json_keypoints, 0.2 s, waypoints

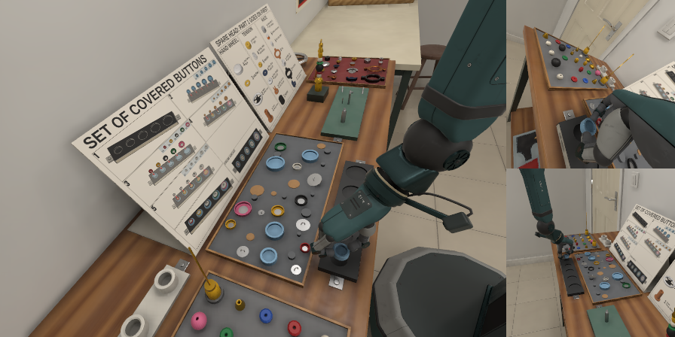R 331 400 33, 1 3 -100, 59 80 3, 13, tips 18 26 106, 17 65 108, 6 43 66. Camera 253 643 474, 55 -49 -68, -74 -67 -12
{"arm": {"points": [330.2, 397.3, 153.1, 321.4, 387.0, 32.7, 341.3, 413.8, 33.5], "thumb": [17.6, 26.2, 106.4], "index": [17.3, 65.5, 108.1], "middle": [6.1, 43.5, 66.5]}}

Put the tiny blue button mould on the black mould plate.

{"arm": {"points": [330.0, 396.9, 146.9, 323.7, 388.2, 26.4, 341.6, 412.8, 27.5], "thumb": [17.4, 27.4, 105.6], "index": [17.5, 62.3, 107.1], "middle": [6.1, 43.5, 66.3]}}
